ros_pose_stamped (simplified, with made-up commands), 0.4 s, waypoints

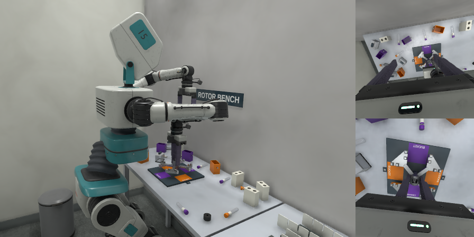R 318 -55 763, 0 0 -100, 1 -100 0, 31. L 439 40 1008, 0 0 -100, 0 -100 0, 128. Base. Camera -306 -1068 1232, 52 84 -18, 85 -52 3
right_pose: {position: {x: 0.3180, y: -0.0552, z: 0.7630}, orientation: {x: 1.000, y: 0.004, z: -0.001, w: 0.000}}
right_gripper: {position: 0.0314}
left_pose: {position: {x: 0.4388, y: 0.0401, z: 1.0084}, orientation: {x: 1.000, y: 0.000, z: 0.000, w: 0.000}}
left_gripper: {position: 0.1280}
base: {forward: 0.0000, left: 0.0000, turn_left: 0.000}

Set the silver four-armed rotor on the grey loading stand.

right_pose: {position: {x: 0.3180, y: -0.0551, z: 0.7583}, orientation: {x: 1.000, y: 0.004, z: -0.001, w: 0.000}}
right_gripper: {position: 0.0235}
left_pose: {position: {x: 0.4386, y: 0.0401, z: 1.0085}, orientation: {x: 1.000, y: 0.000, z: 0.000, w: 0.000}}
base: {forward: -0.0001, left: 0.0000, turn_left: 0.000}
